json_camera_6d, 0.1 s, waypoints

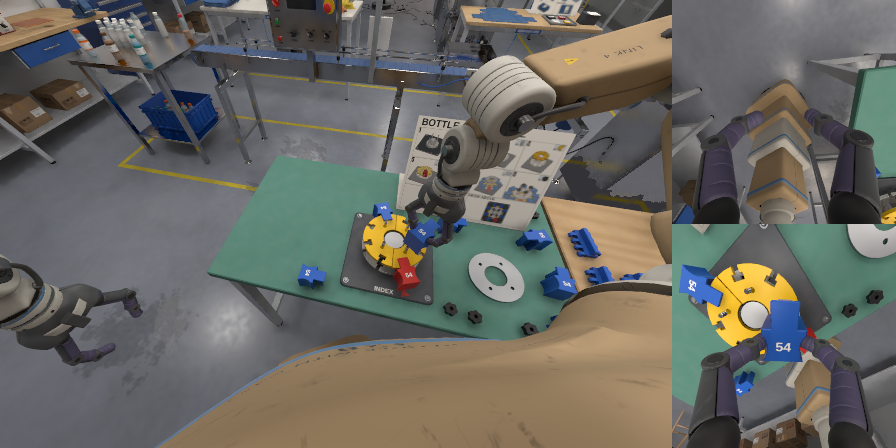R 202 21 525, 0 57 82, 60 66 -46, 32, tips 0 -25 145, 0 23 146. L -412 202 430, 0 58 82, 29 -78 55, 47, tips 0 32 146, 0 -32 146. Base. Head -17 54. Camera 620, 0 -58 -81
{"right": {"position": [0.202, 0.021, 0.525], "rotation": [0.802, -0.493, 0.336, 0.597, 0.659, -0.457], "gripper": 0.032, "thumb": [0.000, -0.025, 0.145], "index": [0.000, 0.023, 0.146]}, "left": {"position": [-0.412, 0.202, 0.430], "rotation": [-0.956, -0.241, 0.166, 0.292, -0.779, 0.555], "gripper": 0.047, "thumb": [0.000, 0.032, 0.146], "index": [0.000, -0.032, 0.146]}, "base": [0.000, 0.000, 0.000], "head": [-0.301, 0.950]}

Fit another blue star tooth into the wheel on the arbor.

{"right": {"position": [0.143, 0.042, 0.512], "rotation": [0.677, -0.598, 0.429, 0.736, 0.555, -0.389], "gripper": 0.017, "thumb": [0.000, 0.000, 0.136], "index": [0.000, -0.012, 0.129]}, "left": {"position": [-0.411, 0.202, 0.430], "rotation": [-0.958, -0.235, 0.164, 0.287, -0.781, 0.555], "gripper": 0.048, "thumb": [0.000, 0.032, 0.146], "index": [0.000, -0.033, 0.146]}, "base": [0.000, 0.000, 0.001], "head": [-0.299, 0.950]}
